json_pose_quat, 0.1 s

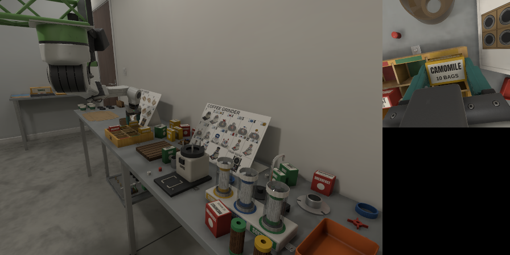R 751 562 78, 0 31 -95, 100 1 0, 65. Base. Camera 228 -823 483, 58 76 -30, 80 -60 1
{"arm": {"position": [0.751, 0.562, 0.078], "rotation": [0.112, -0.695, -0.702, -0.110], "gripper": 0.065}, "base": [0.000, 0.000, 0.000]}

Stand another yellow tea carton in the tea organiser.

{"arm": {"position": [0.751, 0.562, 0.077], "rotation": [0.111, -0.695, -0.702, -0.110], "gripper": 0.075}}
